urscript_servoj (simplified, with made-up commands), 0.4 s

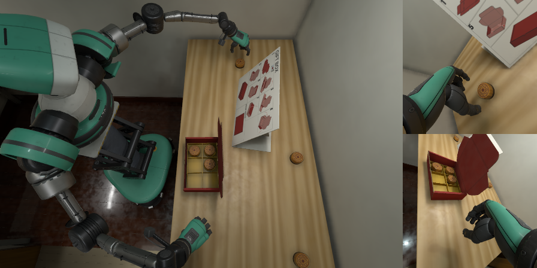R joints 44 41 -7 83 72 -94 -50, 550 -325 929, 1 0 -100, 50 86 0, 20, tips 15 29 124, 21 64 125, 4 64 125, -13 65 122, -27 67 109. L joints 87 65 -91 49 101 -41 -28, 603 605 876, 2 17 -98, -100 8 -1, 48, tips 15 -4 124, 15 -90 126, 6 -43 74, -10 -40 66, -22 -39 60. Torso joints 240. Base. Camera 597 -298 1758, -11 39 -92, 98 21 -3
right: servoj([0.7747, 0.7077, -0.1275, 1.4454, 1.2642, -1.6478, -0.8786])
right: rq_move(203)
right: set_thumb([0.015, 0.029, 0.124])
right: set_index([0.021, 0.064, 0.125])
right: set_middle([0.004, 0.064, 0.125])
right: set_ring([-0.013, 0.065, 0.122])
right: set_little([-0.027, 0.067, 0.109])
left: servoj([1.5186, 1.1411, -1.5897, 0.8597, 1.7687, -0.7150, -0.4949])
left: rq_move(127)
left: set_thumb([0.015, -0.004, 0.124])
left: set_index([0.015, -0.090, 0.126])
left: set_middle([0.006, -0.043, 0.074])
left: set_ring([-0.010, -0.040, 0.066])
left: set_little([-0.022, -0.039, 0.060])
set_torso([0.240])
set_base([0.000, 0.000, 0.0000])

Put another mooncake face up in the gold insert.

right: servoj([0.7781, 0.7059, -0.1301, 1.4398, 1.2629, -1.6475, -0.8805])
right: rq_move(202)
right: set_thumb([0.015, 0.029, 0.125])
left: servoj([1.4482, 1.0538, -1.5595, 0.7303, 1.8281, -0.6877, -0.5724])
left: rq_move(129)
left: set_thumb([0.015, -0.005, 0.124])
left: set_index([0.015, -0.089, 0.126])
set_base([0.000, 0.000, -0.0002])
